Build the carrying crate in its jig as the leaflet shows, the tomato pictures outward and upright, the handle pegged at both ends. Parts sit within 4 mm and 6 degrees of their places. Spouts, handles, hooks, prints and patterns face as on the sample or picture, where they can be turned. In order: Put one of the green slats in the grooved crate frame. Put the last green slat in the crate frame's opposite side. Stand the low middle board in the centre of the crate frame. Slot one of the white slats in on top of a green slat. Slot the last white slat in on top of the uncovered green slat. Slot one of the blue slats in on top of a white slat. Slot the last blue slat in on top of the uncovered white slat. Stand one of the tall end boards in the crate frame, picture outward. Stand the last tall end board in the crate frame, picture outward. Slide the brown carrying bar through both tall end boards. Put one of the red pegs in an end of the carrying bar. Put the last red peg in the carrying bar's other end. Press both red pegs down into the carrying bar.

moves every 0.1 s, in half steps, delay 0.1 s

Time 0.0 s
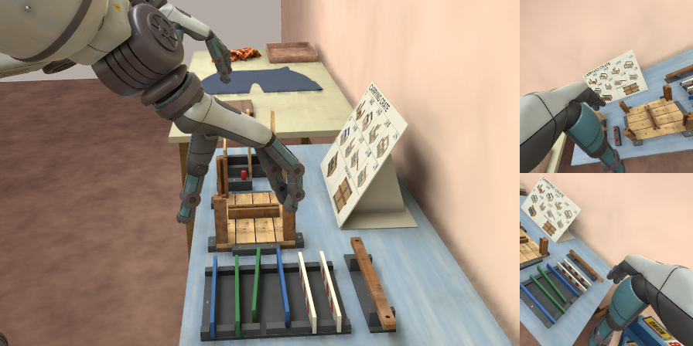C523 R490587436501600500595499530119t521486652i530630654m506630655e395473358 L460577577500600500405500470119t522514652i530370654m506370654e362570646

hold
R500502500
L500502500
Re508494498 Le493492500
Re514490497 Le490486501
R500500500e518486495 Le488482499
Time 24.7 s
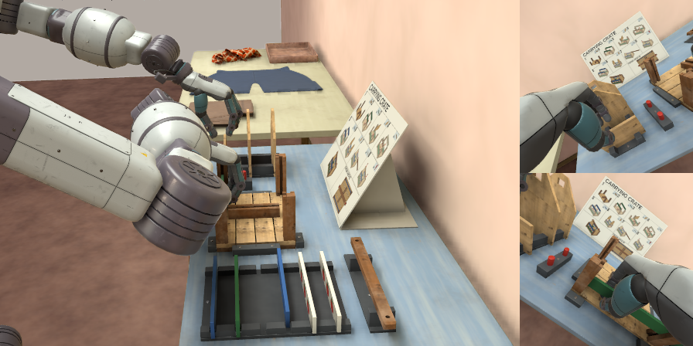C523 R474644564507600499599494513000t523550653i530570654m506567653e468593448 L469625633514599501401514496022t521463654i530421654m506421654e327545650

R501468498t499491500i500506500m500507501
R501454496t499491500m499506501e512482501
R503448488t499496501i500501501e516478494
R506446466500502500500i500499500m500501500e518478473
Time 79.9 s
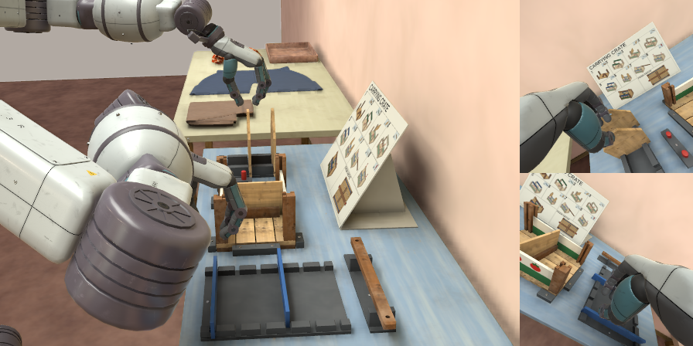C523 R475629494507600500600493505020t522537653i529578655m506578654e467575381 L488604633507600500400507496022t522463653i529421655m505421654e345546650

R499542454
R499538476
R501530488
R501518498
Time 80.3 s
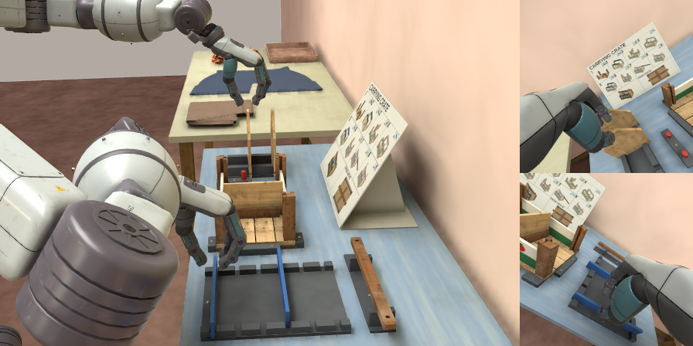C523 R475637485507600500600493505020t522537653i529578655m506578654e460574370 L488604632507600500400507496022t522463653i529421655m505421654e345546650

hold
hold
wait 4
R501512498
R501526498e497504501
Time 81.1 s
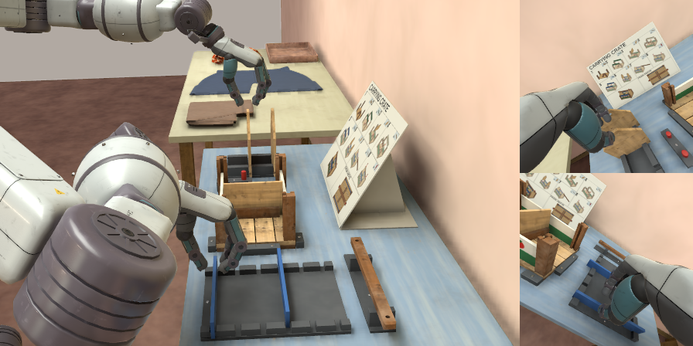C523 R475638485507600500600493505020t522537653i529578655m506578654e460575369 L488604633507600500400507496022t522463653i529421655m505421654e345546650

R500532500e497508501
R502530501e496508502
R500528500e494510501
R500524500e496508502
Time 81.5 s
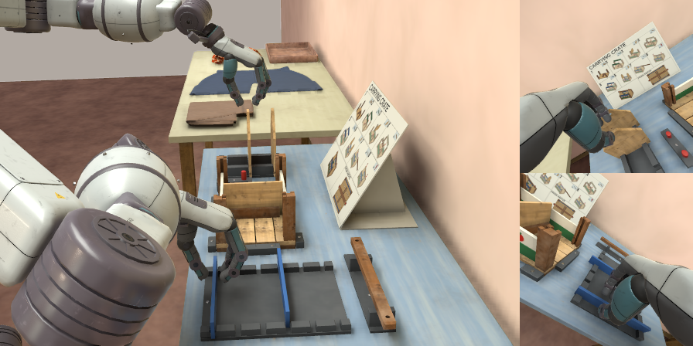C523 R475644485506600500600494505020t522537653i529578655m506578654e459577370 L488604632507600500400507496022t522463653i529421655m505421654e345546650

R499516502
R500506500
hold
R500500500
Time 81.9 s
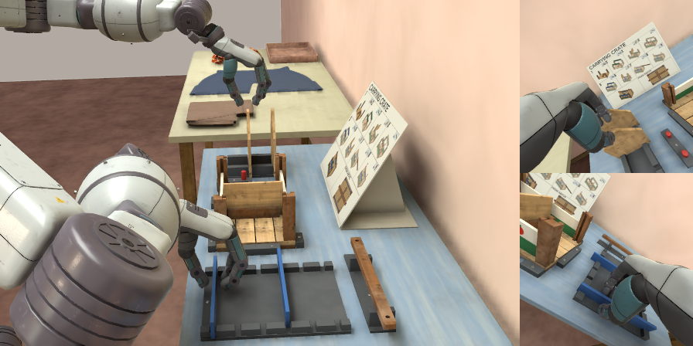C523 R475648485507600500600493505020t522537653i529578655m506578654e459578370 L488604633507600500400507496022t522463653i529421655m505421654e345546650

Rt500501500i500498500m500498500
Rt500505500i500495500m500495500
hold
Ri500495500m500495500
Rt500504500i500495500m500495500
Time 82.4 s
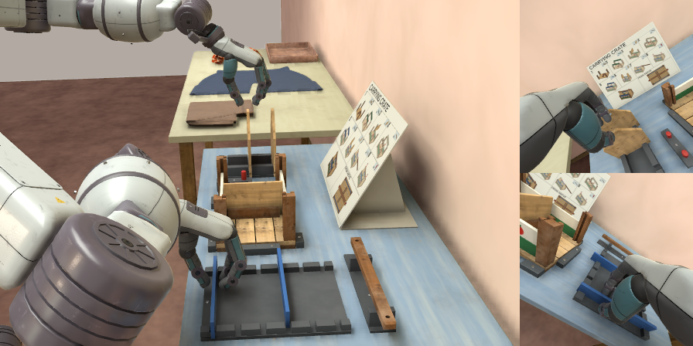C523 R475648485507600500600493505013t522541653i529575655m506574655e459578370 L488604633507600500400507496022t522463653i529421655m505421654e345546650

Ri500495500m500495500
Rt500504500i501494500m500495500
Rt500504500i501494500m500495500
Rt500502499i500498499m500499499
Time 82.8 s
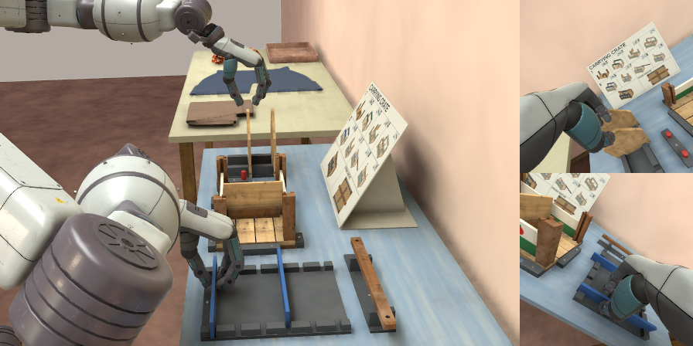C523 R475648485507600500600493505005t522544653i530569655m506569655e459578370 L488604633507600500400507496022t522463653i529421655m505421654e345546650

Rt501509497i499495497m500498498
Rt501515495i499492496m501496497
Rt501516495i500491496
Ri500490496m501495498
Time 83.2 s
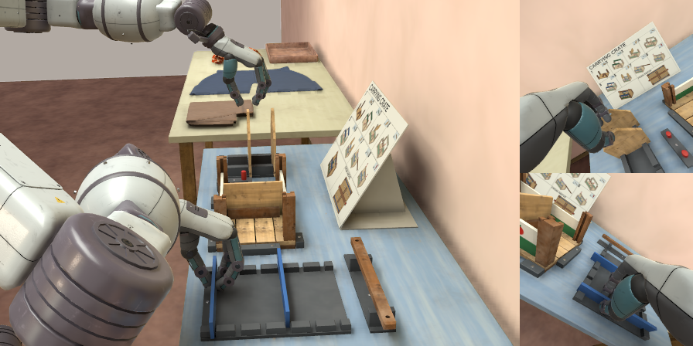C523 R475648485507600500600493505002t522545653i529568654m506568654e459578370 L488604633507600500400507496022t522463653i529421655m505421654e345546650

hold
Rm500494498
hold
hold
R500482500502500501500
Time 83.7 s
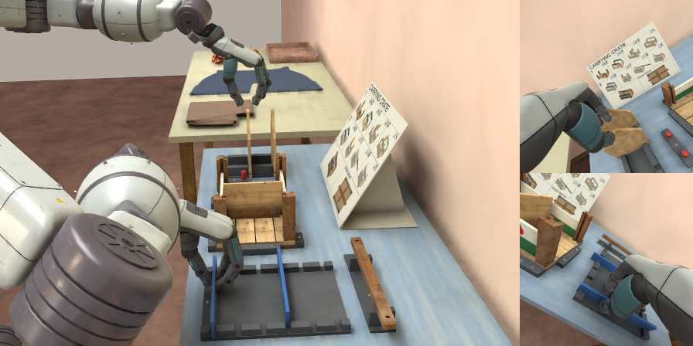C523 R475648485507600500600493505002t522546653i530568654m506568654e459578370 L488604633507600500400507496022t522463653i529421655m505421654e345546650

R500466500503500502500
R502452501
R500446507e516480506
R500434522e527482525
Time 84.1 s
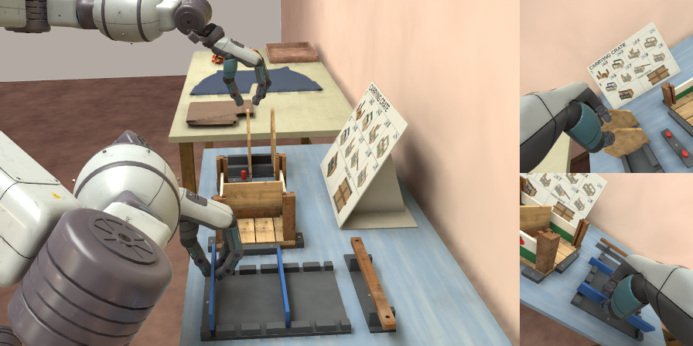C523 R475640485506600501600494505001t522546653i530568654m506568655e459576369 L488604632507600500400507496022t522463653i529421655m505421654e345546650

R499426538e535484545
R499414552e542488559
R501410560e548486573
R499420574e550492591
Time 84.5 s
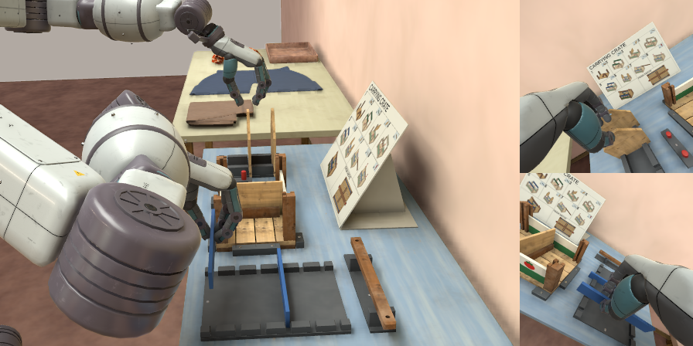C523 R475622495506600501600494505001t522546653i530568654m506568655e468572380 L488604633506600500400506496022t522463653i529421655m505421654e345546651

R500436587e547498606
R500462601t502515495e541508619
R499482610e534514626
R499494614e526516628
